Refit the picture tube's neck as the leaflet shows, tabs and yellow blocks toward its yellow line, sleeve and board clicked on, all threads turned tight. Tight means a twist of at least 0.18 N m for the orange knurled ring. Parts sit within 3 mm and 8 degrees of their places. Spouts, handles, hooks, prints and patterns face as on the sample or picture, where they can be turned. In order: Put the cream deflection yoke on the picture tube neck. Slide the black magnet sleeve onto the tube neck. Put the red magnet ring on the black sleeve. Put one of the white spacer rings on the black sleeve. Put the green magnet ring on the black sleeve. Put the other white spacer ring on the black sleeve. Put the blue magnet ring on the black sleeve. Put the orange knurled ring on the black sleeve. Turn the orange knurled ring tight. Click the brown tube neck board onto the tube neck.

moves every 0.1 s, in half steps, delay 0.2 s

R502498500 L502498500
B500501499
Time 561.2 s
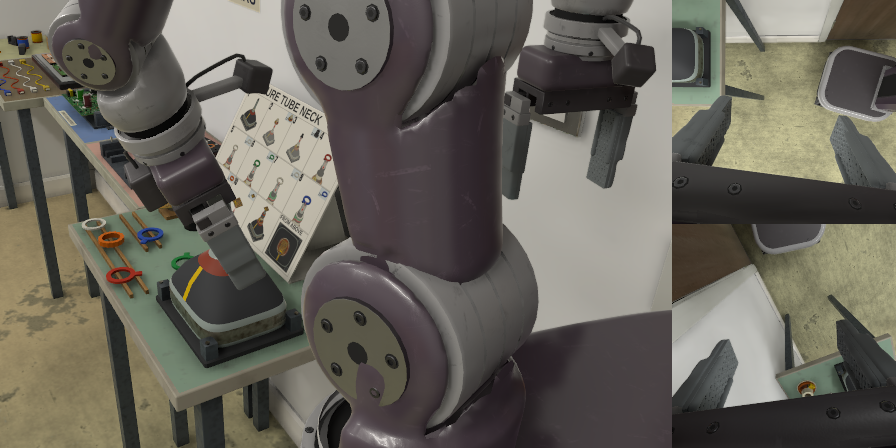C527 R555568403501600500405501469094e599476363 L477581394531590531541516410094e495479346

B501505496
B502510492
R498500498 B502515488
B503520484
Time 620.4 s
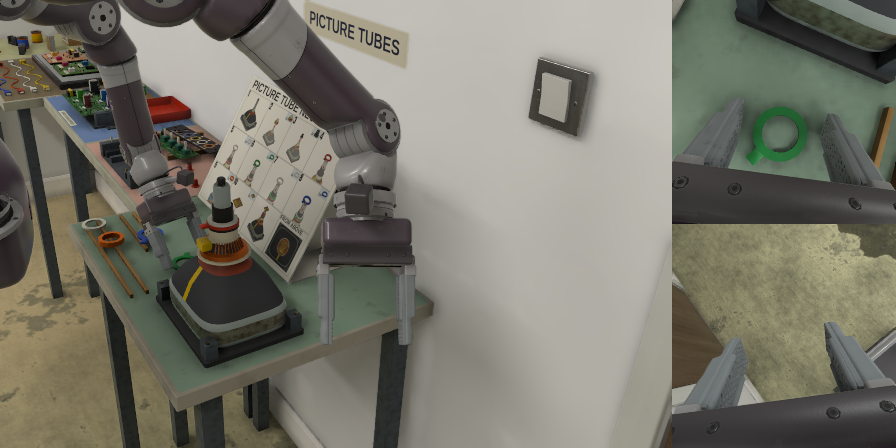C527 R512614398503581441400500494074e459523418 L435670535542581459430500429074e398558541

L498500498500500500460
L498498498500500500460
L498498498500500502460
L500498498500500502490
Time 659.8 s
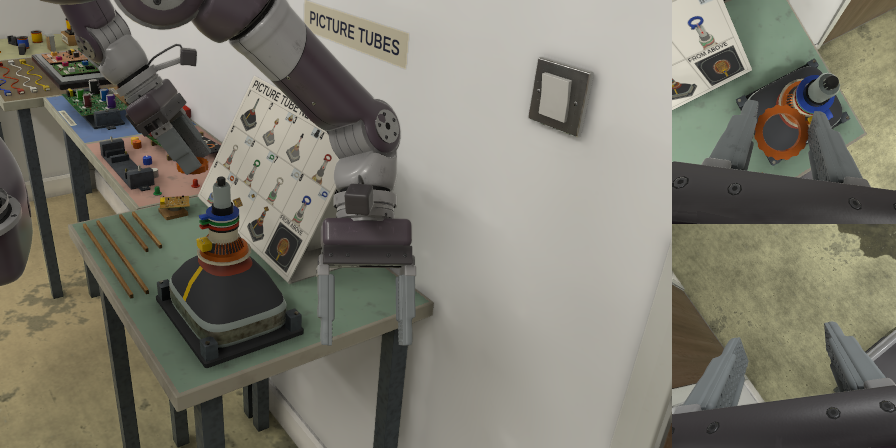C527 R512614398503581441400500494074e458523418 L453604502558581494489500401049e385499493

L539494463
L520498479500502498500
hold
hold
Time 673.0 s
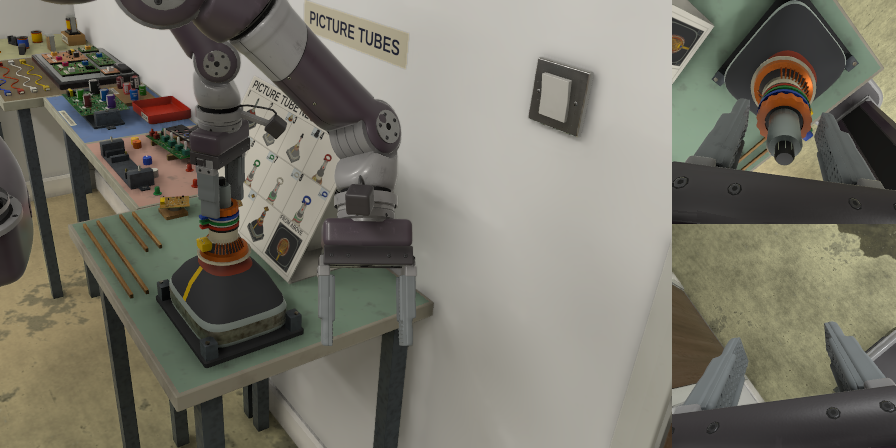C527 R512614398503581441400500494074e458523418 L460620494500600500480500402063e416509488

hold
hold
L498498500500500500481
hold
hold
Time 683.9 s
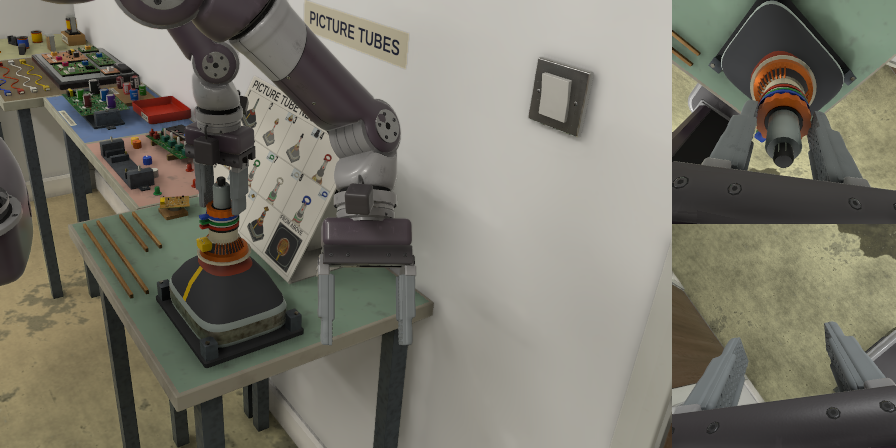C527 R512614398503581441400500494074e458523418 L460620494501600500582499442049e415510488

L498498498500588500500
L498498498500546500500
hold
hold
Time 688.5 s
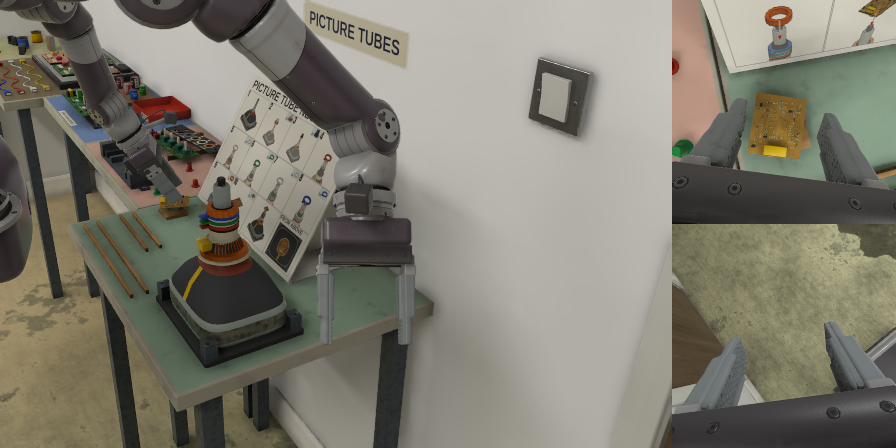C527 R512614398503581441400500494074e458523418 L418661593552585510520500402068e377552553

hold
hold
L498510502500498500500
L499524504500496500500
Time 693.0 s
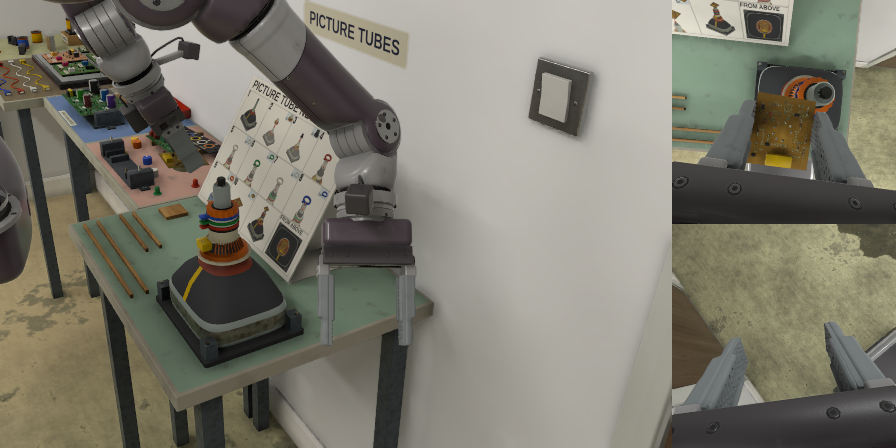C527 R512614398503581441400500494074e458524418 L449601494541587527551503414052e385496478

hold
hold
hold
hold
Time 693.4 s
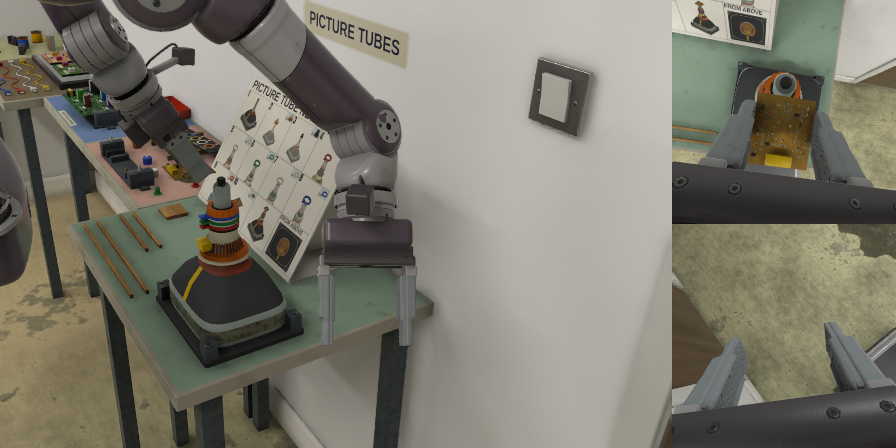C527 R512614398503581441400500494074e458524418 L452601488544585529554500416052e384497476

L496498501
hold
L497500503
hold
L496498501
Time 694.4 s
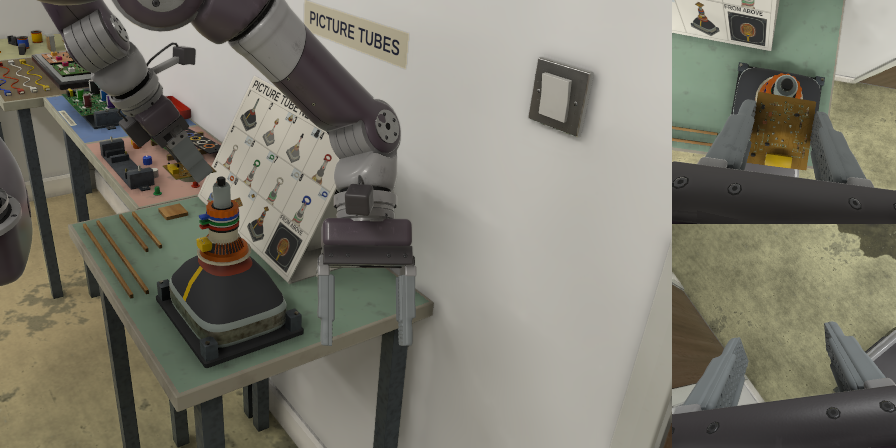C527 R512614398503581441400500494074e458524418 L453602489544585529554500416052e386497477

L543506530
L525512519
L508516507
L498518500
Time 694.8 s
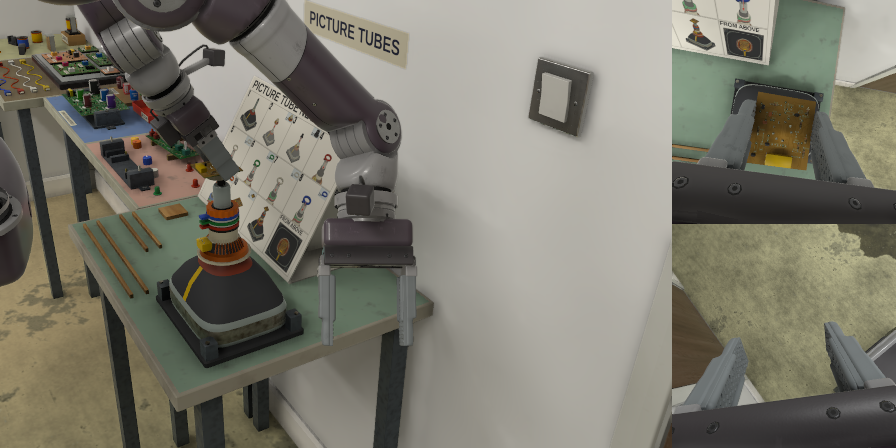C527 R512614398503581441400500494074e458524418 L462604495544585529554500416052e393500479

L496516499
hold
L496506501
hold
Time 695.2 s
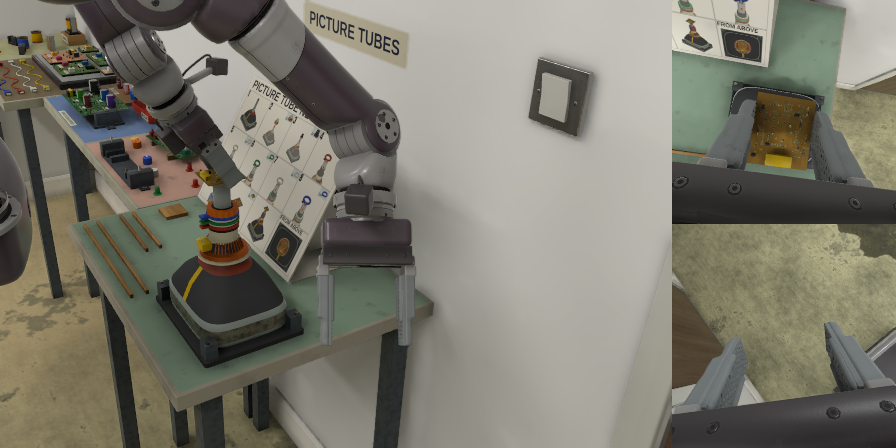C527 R512614398503581441400500494074e458523418 L462606495545584529554500416052e394503479

hold
L496516501
L496524501
L496528501
L496534501
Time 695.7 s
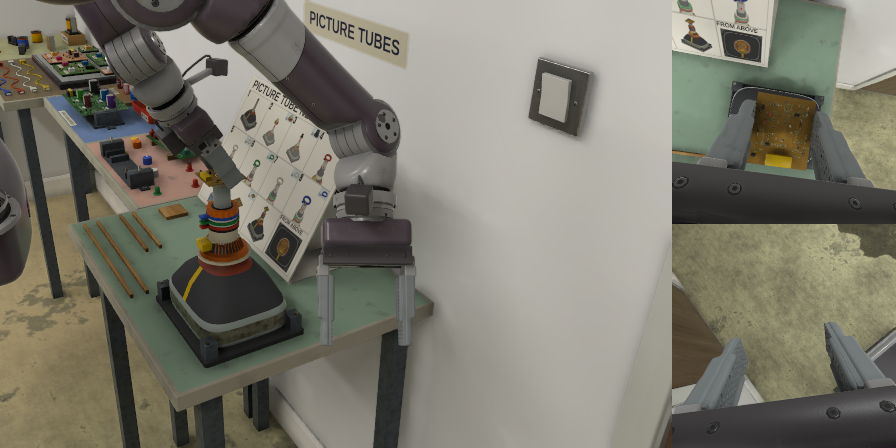C527 R511614398503581441400500494074e458524418 L462607495545584529554499416052e394503479

hold
L496536501
hold
hold
L496526501
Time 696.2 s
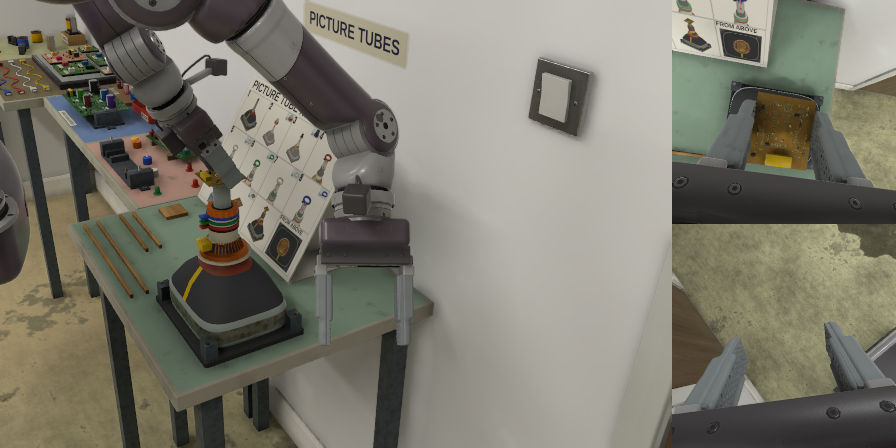C527 R511614398503581441400500494074e458524418 L462607495546584529554499416052e394503479

L496514501
L496504501
L496496501
L496494501
hold
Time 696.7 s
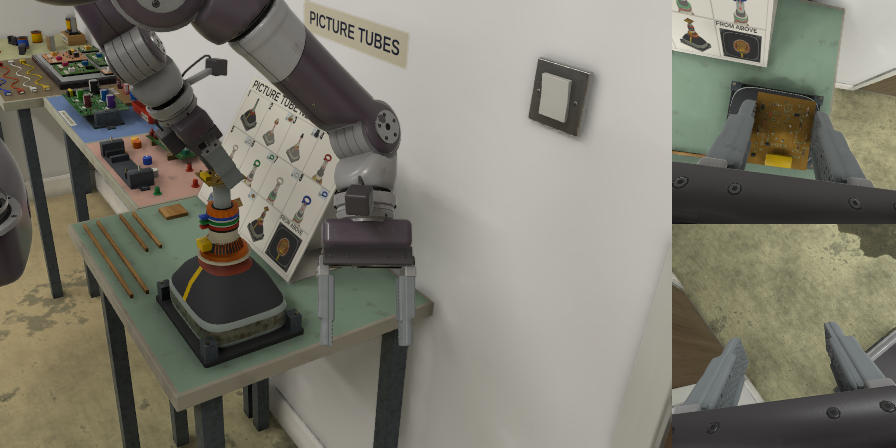C527 R512614398503581441400500494074e458524418 L462607495545584528554499416052e393503479

hold
hold
L496494499500500502524
hold
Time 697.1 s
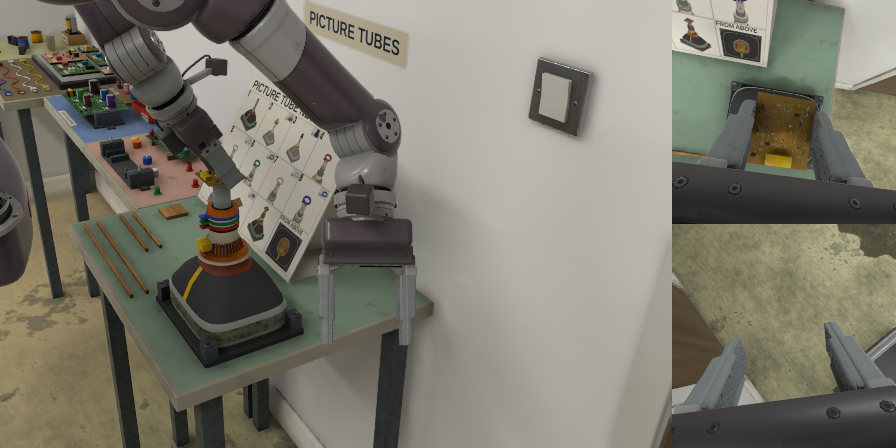C527 R512614398503581441400500494074e458523418 L462607495545584528554499416052e393503479

hold
L496500501
hold
hold
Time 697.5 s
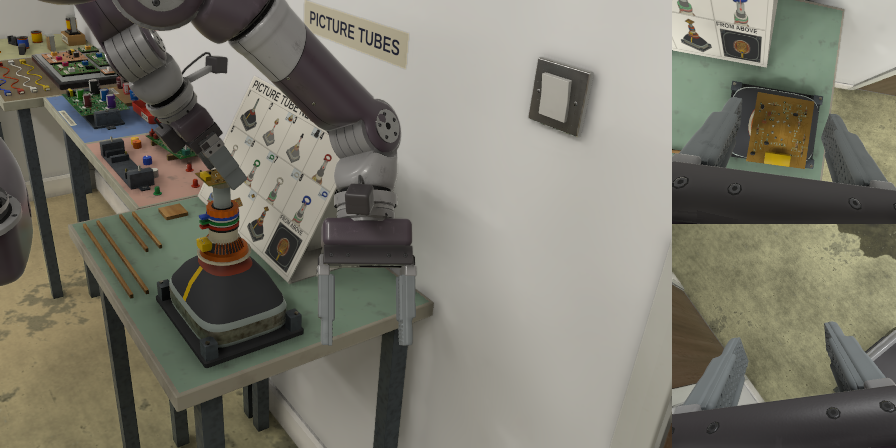C527 R512614398503581441400500494074e458523418 L462606495545585528554499416076e394502479

hold
L491488496
L482476492498500502500
L465466481495500507500
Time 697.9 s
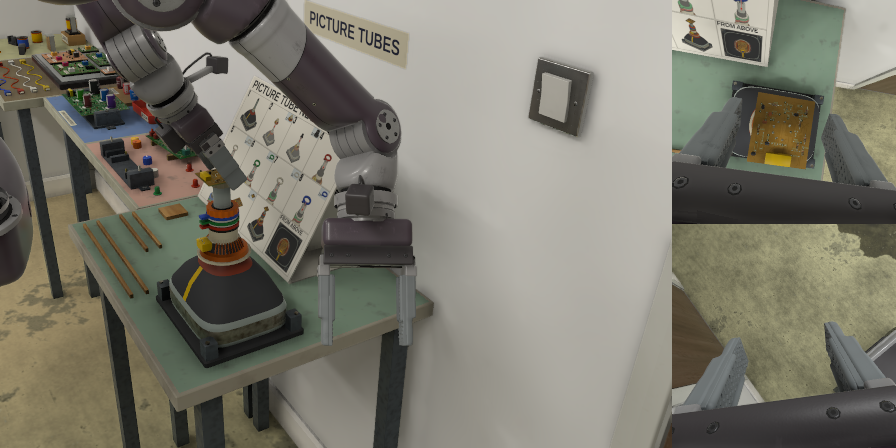C527 R512614398503581441400500494074e458523418 L462605495545585528554500416076e393501479

L449462470492500512500
L441462464491500516500
L443464465491500516500
L453472473493500514500
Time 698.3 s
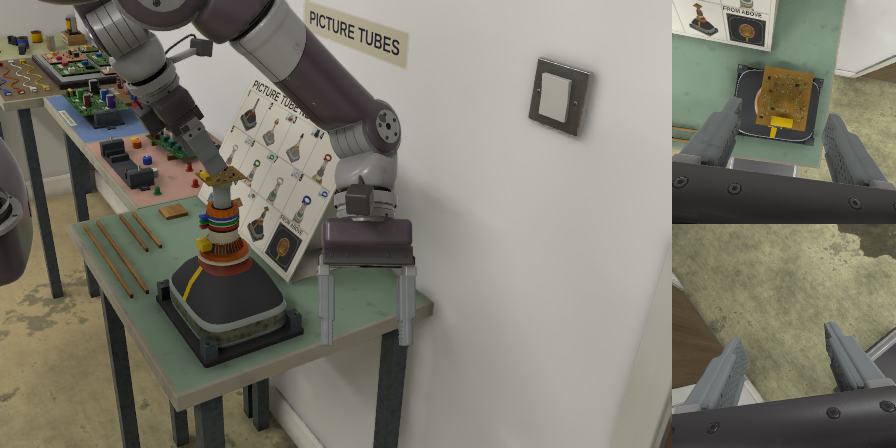C527 R512614398503581441400500494074e458524418 L452597489538589524554500416076e388491478

L468482482494500509500
L482492492
hold
hold
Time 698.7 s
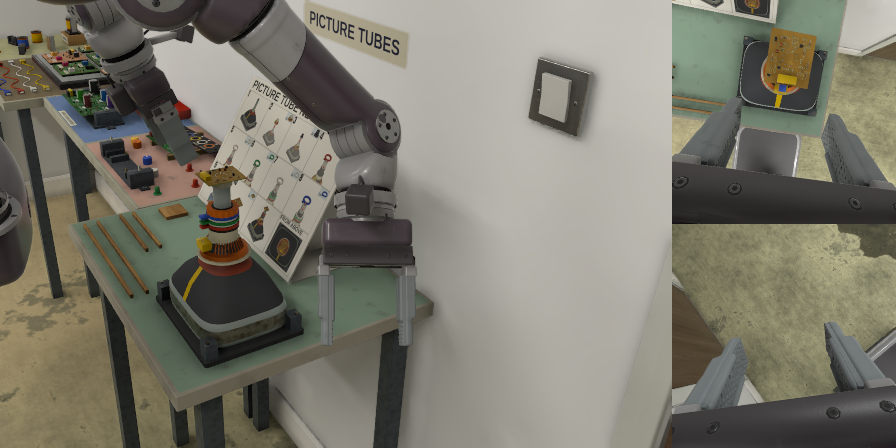C527 R512614398503581441400500494074e458524418 L445593485532592520554500416076e384485477

hold
hold
hold
hold
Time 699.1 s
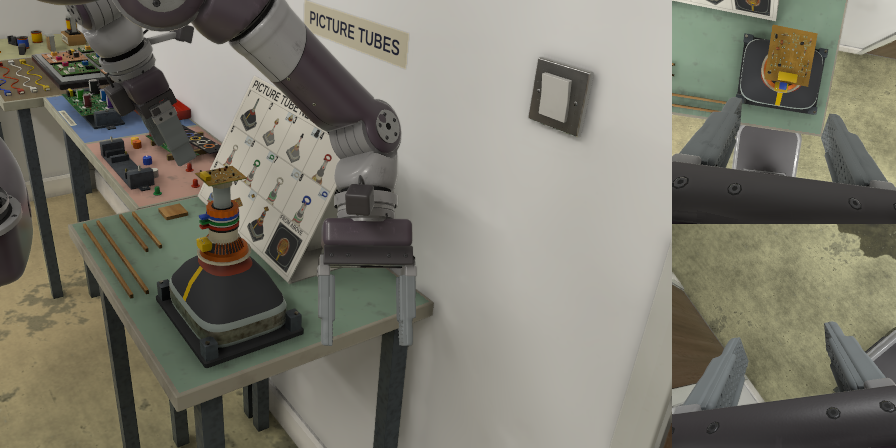C527 R512614398503581441400500494074e458524418 L445593484532593520554500416076e385485477

hold
hold
hold
hold
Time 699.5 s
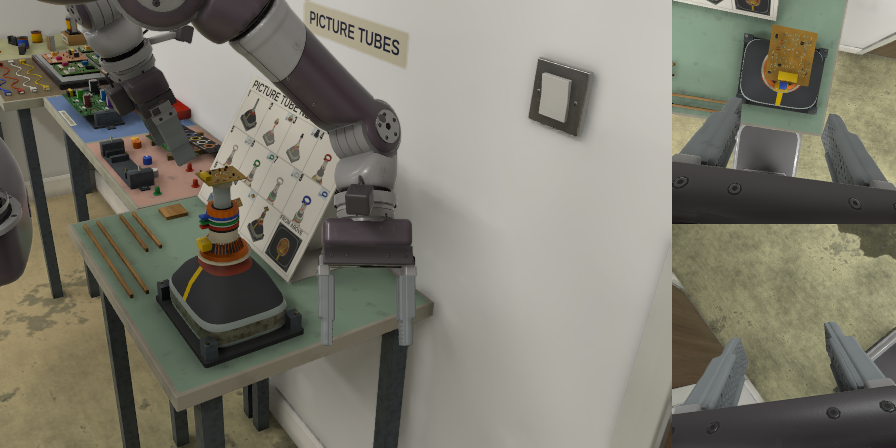C527 R512614398503581441400500494074e458524418 L445593484532593520554500416076e385485477

hold
hold
hold
hold
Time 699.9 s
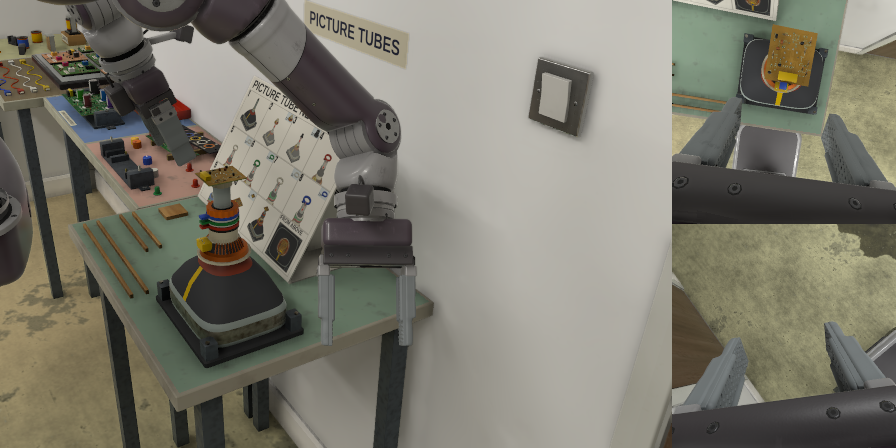C527 R512614398503581441400500494074e458524418 L445593484532593520554500416076e385485477

done
